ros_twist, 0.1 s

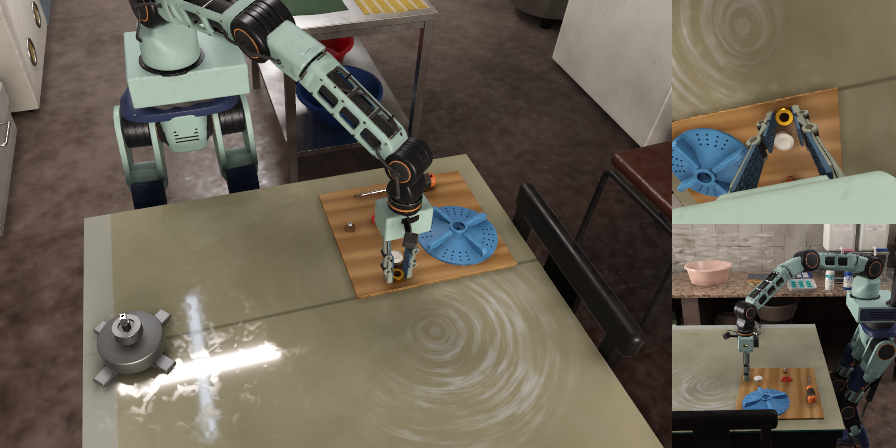R 600 374 36, 3 1 -100, 6 -100 -1, 29. Base. Camera 1370 12 1009, -68 20 -71, 26 96 2

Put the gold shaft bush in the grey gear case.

twist: {linear: {x: 0.000, y: 0.000, z: 0.039}, angular: {x: 0.00, y: 0.00, z: 0.00}}
gripper: {position: 0.000}
cmd_vel: {linear: {x: 0.000, y: 0.000}, angular: {z: 0.00}}
